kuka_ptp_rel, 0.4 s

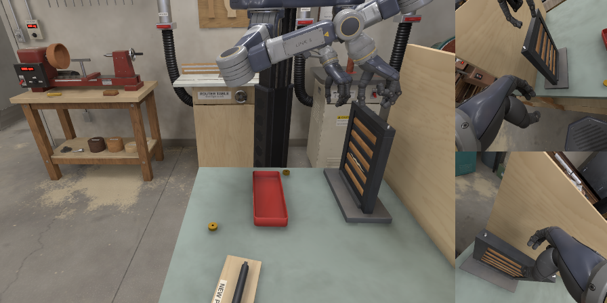R joints 48 76 -73 100 84 -73 -9, 485 -114 326, 0 -1 -100, 54 84 0, 45, tips 15 17 124, 24 77 125, 6 77 126, -10 41 66, -21 39 60. L joints -15 106 -115 132 65 -92 150, 251 2 248, -1 0 -100, -100 0 1, 33, tips 15 -23 124, 23 -71 125, 6 -70 125, -10 -41 66, -22 -39 59. Torso joints 691. Base. Camera 945 -838 578, -78 42 -47, 48 87 -3

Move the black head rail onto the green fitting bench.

R: PTP_REL {A1 0.05, A2 -0.10, A3 -0.01, A4 -0.25, A5 0.03, A6 0.03, A7 -0.35}
R: GRIP(45.0)
L: PTP_REL {A1 0.29, A2 0.03, A3 -0.08, A4 -0.10, A5 -0.18, A6 0.20, A7 -0.32}
L: GRIP(33.6)
